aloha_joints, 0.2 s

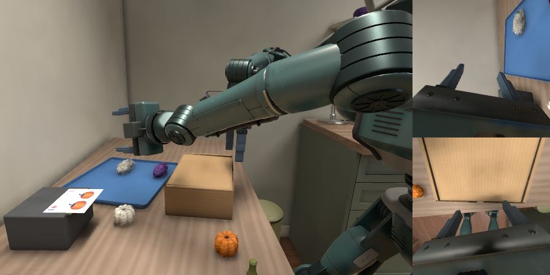R joints 110 14 -104 89 -72 80 56, 460 -8 131, 3 2 -100, 25 -97 -1, 91. L joints 107 25 -127 74 -29 -13 50, 735 84 195, 84 -49 -21, -13 19 -97, 76. Torso joints 362. Base. Camera 476 635 337, 9 -96 -26, -99 -10 2
[1.860, 0.438, -2.219, 1.284, -0.505, -0.230, 0.880, 0.69, 1.913, 0.250, -1.817, 1.551, -1.252, 1.401, 0.982, 0.83, 0.362, 0.000, 0.000, 0.000]

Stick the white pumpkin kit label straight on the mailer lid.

[1.964, 0.418, -2.404, 1.372, -0.086, -0.440, 0.747, 0.69, 1.951, 0.284, -1.825, 1.545, -1.201, 1.440, 1.140, 0.83, 0.360, 0.000, 0.000, 0.000]
